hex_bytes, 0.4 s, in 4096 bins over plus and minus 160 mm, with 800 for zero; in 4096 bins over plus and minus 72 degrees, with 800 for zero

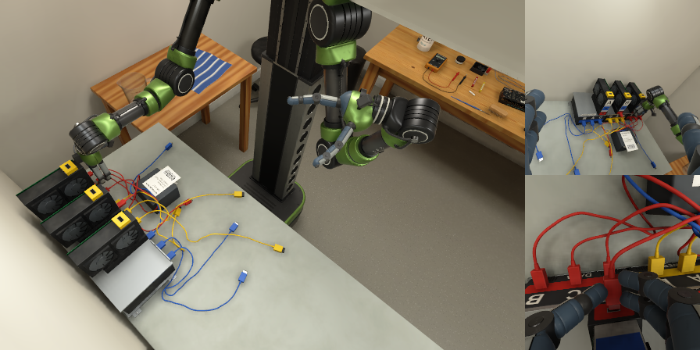R -492 954 603, 2 99 -14, 77 -11 -63, 10, tips 0 -13 144, 12 14 146, -12 14 146. L 134 509 461, -91 29 -29, -38 -34 86, 126, tips 0 75 145, 12 -74 147, -12 -74 147. Base. Camera 1934, 6 83 55, 100 -7 0

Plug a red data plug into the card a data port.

7687F78278017FC800FFF8008008008008008008008008007FF8027F9800800800000800800800800800800800800800800800800
